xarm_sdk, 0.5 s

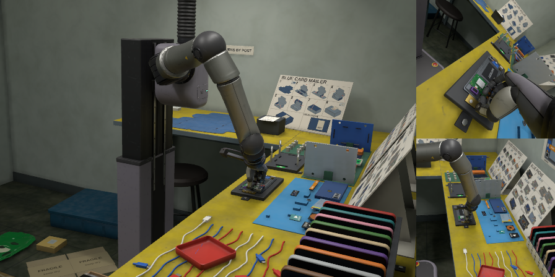R 384 -154 20, -9 0 -100, 6 100 -1, 1, tips 15 28 90, 16 46 92, 6 37 56, -8 35 49. Base. Camera 831 -1435 515, -42 88 -24, 90 44 4
arm.set_servo_cartesian([384.4, -154.3, 20.5, -179.4, -5.3, 176.7])
arm.set_gripper_position(8)
arm.move_thumb(14.8, 28.4, 90.5)
arm.move_index(15.9, 46.4, 91.7)
arm.move_middle(5.7, 37.1, 55.8)
arm.move_ring(-8.0, 35.4, 49.1)
base.move(0.0, 0.0, 0.0)

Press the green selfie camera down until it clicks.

arm.set_servo_cartesian([384.3, -154.4, 20.3, -179.4, -5.3, 176.7])
arm.set_gripper_position(47)
arm.move_thumb(14.3, 27.3, 90.4)
arm.move_index(15.4, 51.0, 91.7)
arm.move_middle(5.7, 37.0, 61.4)
arm.move_ring(-8.0, 34.4, 53.1)
